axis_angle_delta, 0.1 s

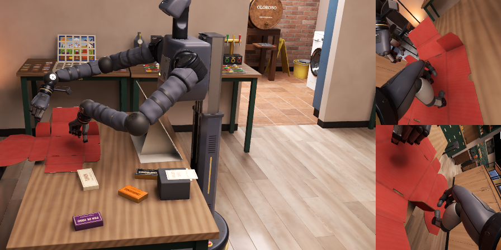R 684 -215 83, 34 -3 -94, 21 98 4, 5, tips 18 31 107, 19 54 106, 6 47 64, -10 42 56, -22 42 51. L 499 -51 32, 5 0 -100, -27 96 -2, 29, tips 16 -16 112, 16 -77 111, 6 -43 74, -10 -40 66, -22 -39 59. Base. Camera 678 1772 790, -34 -87 -35, -94 34 5

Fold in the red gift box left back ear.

right position: -1.9 0.8 1.0; rotation: 0.15 0.90 -0.40 1.7; gripper: 2.6; thumb: -0.3 -1.6 0.4; index: -0.4 2.4 0.5; middle: 0.0 -0.2 0.5; ring: 0.0 -0.1 0.6; little: 0.1 -0.2 0.4
left position: -1.5 1.4 0.9; rotation: -0.29 -0.80 0.52 10.7; gripper: 2.2; thumb: -0.1 -0.4 -0.1; index: 0.0 0.2 -0.1; middle: 0.0 0.0 -0.1; ring: 0.0 -0.1 -0.1; little: 0.1 0.0 -0.1
base: 0.0 0.0 0.0
